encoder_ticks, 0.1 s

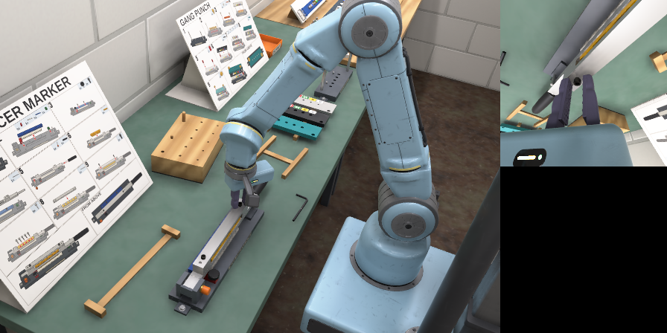R joints -13 18 0 132 -8 34 40, 407 84 947, 0 1 -100, 58 81 1, 17. Torso joints 518. Base. Camera 85 862 1717, 28 -73 -62, -90 -42 9
1896,2256,2049,3554,1955,2433,2501,17,518,0,0,2048

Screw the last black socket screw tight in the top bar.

1958,2253,2130,3562,1896,2428,2241,17,518,0,0,2048
